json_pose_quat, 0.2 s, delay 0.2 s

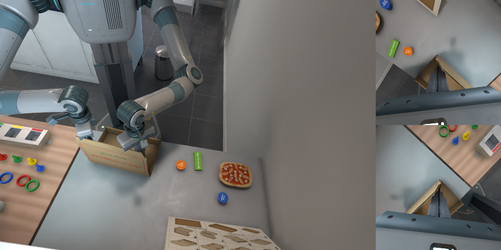R 542 -163 998, -1 -8 -100, -99 -10 2, 2. L 663 29 999, 6 4 -100, 33 -94 -2, 2. Base. Camera 1060 -5 1757, -52 29 -80, 34 93 12
{"right": {"position": [0.542, -0.163, 0.998], "rotation": [0.034, 0.742, -0.669, 0.021], "gripper": 0.002}, "left": {"position": [0.663, 0.029, 0.999], "rotation": [0.017, -0.985, -0.167, -0.031], "gripper": 0.002}, "base": [0.000, 0.000, 0.000]}

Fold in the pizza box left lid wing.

{"right": {"position": [0.551, -0.163, 0.999], "rotation": [0.033, 0.667, -0.744, 0.021], "gripper": 0.000}, "left": {"position": [0.667, 0.021, 0.998], "rotation": [0.017, -0.962, -0.269, -0.034], "gripper": 0.000}}
